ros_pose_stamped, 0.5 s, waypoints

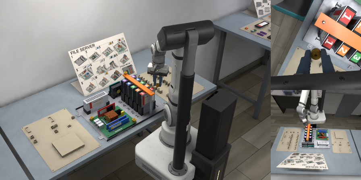R 329 -165 182, 0 0 -100, 89 46 0, 20. Base. Camera -610 945 1208, 57 -57 -59, -71 -70 -1
pose: {position: {x: 0.3293, y: -0.1654, z: 0.1816}, orientation: {x: 0.517, y: 0.856, z: -0.003, w: 0.000}}
gripper: {position: 0.0204}
base: {forward: 0.0000, left: 0.0000, turn_left: 0.000}

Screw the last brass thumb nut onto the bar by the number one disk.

pose: {position: {x: 0.3187, y: -0.1022, z: 0.1938}, orientation: {x: 0.327, y: 0.945, z: -0.002, w: 0.001}}
gripper: {position: 0.0000}
